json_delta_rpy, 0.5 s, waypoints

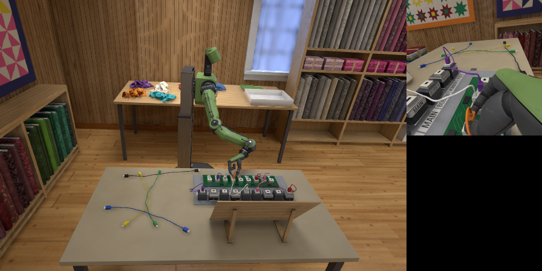R 279 -784 897, 2 -67 -74, -99 -10 7, 4, tips 15 34 124, 16 61 125, 6 45 63, -11 43 55. Base. Camera 120 -1997 1801, -3 88 -47, 100 7 6

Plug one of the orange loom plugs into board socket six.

{"arm": {"position": {"x": -1.7, "y": -2.8, "z": -3.9}, "rotation": {"roll": 0.3, "pitch": 0.4, "yaw": 1.1}, "grip": 0.00, "thumb": {"thumb_x": 1.8, "thumb_y": 16.1, "thumb_z": -5.4}, "index": {"index_x": 2.4, "index_y": -16.2, "index_z": -5.6}, "middle": {"middle_x": -0.1, "middle_y": -0.5, "middle_z": 0.6}, "ring": {"ring_x": 0.0, "ring_y": 0.0, "ring_z": -0.1}}}
